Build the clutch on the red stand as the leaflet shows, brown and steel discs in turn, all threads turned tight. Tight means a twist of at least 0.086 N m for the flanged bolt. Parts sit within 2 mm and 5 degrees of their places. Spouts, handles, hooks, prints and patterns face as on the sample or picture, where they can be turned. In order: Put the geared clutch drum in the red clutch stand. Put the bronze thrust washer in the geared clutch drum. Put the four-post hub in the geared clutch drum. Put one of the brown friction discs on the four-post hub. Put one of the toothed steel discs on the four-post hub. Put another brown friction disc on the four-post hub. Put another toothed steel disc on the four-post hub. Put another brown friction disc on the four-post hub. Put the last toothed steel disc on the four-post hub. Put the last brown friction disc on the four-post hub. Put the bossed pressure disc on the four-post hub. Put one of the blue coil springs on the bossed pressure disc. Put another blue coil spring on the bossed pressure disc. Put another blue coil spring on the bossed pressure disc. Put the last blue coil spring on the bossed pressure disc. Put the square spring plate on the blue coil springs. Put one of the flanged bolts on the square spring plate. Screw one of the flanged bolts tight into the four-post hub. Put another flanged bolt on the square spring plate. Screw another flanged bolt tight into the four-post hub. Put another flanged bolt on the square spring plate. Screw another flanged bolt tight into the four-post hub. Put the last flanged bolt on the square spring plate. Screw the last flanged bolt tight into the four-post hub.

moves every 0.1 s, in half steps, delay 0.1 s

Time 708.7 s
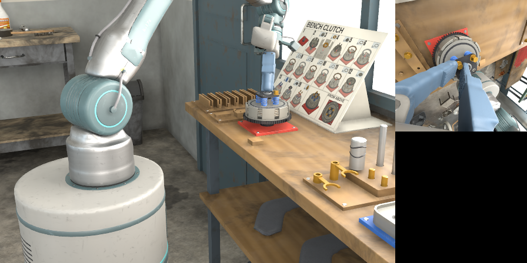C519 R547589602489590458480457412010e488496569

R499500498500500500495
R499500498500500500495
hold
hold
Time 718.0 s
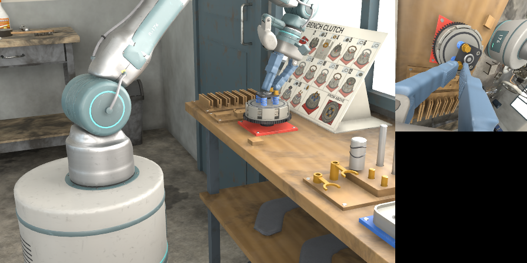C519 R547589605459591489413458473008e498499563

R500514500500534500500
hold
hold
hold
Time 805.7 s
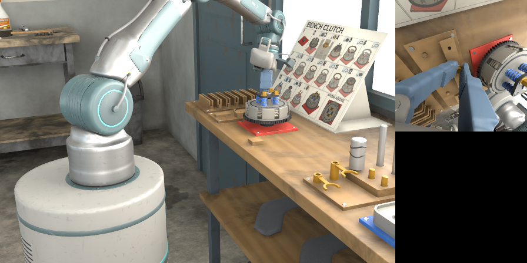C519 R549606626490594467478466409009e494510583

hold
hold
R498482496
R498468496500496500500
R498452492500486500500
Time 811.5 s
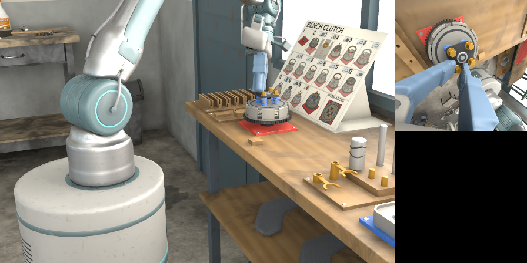C519 R540588599489590459476457413013e484492566

R497474499504500500500
R500478504524500495500
R503488510546500489500
R503492512558502488500
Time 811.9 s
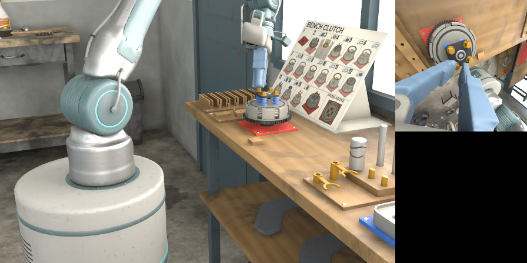C519 R540585600491594468476467409013e479486559

R503496512557502488500
R504504509536500492500
R502512504515508495500
R501512502504548498500
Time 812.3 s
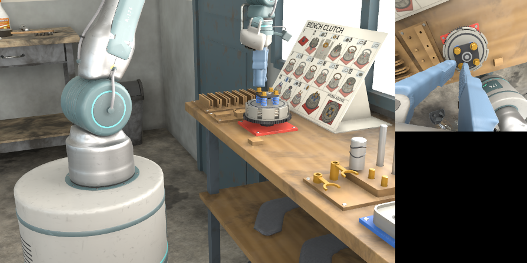C519 R541585602498600499473499404013e473481550

R501508497500590500500
R502508495501614502500
R502508495501620502500
R502508495500622500500
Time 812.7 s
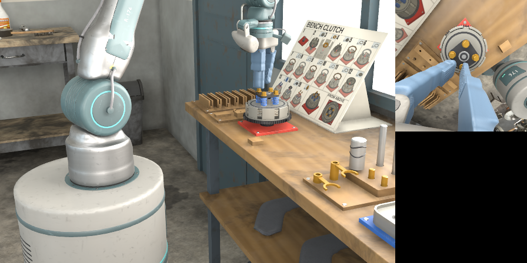C519 R542585602498600502422500438013e474481550

R502508495497622499500
R501508493499622498500
R501508493500622500500
R501508493500622500500
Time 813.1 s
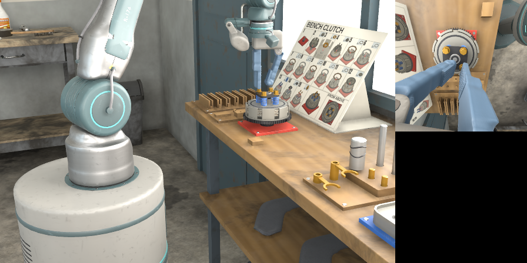C519 R542585601500600502402499519013e473481549

R499508494500622500500
R499508494499620498500
R499506494499620498500
R497506495500622500500
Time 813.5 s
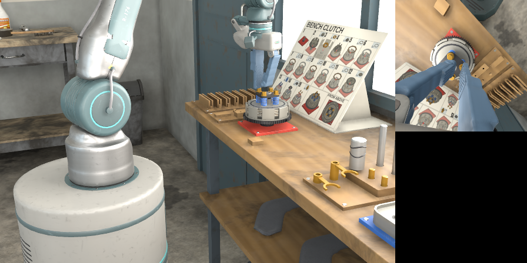C519 R542586600501600502449499586013e472480548

R497506495500622500500
R494506496500622500500
R493506499497622499500
R492506502498622501500
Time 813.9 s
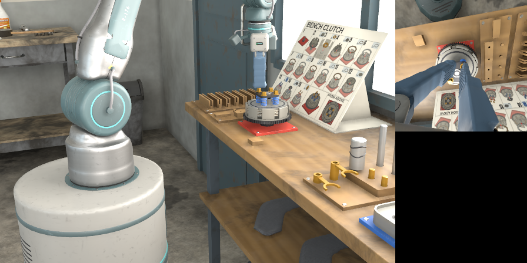C519 R541586600501600501533498594013e471480548

R494506501500620500500
R495506503500620500500
R497506504498622501500
R498506505498622501500
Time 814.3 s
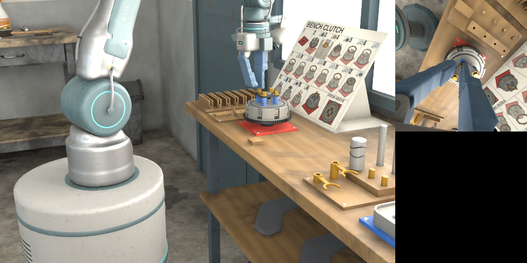C519 R540586600501600499593499537013e472480549

R500506504500622500500
R502506504500622500500
R502506504500614500500
R501506502498574501500
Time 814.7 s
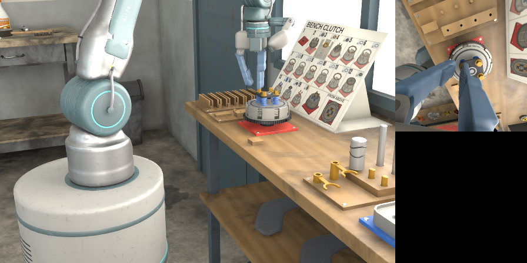C519 R540586601499600499589500454013e473481550

hold
R499506498500506500500
hold
hold
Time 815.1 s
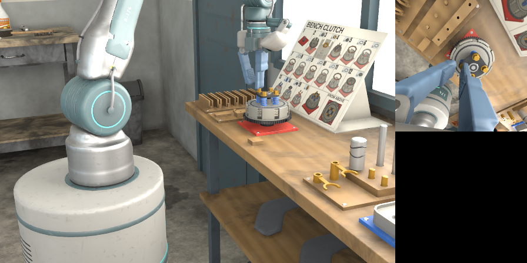C519 R540586602499600499576500435013e473481550

R498498496500450500500
R497490495500402500500
R497488495500380500500
R497490493500380500500
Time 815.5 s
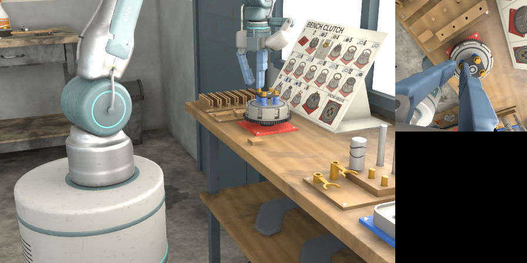C519 R540585601500600499596500473013e472480549

R498496492500378500500
R501498493499378498500
R502498495499378498500
R501496497500378500500
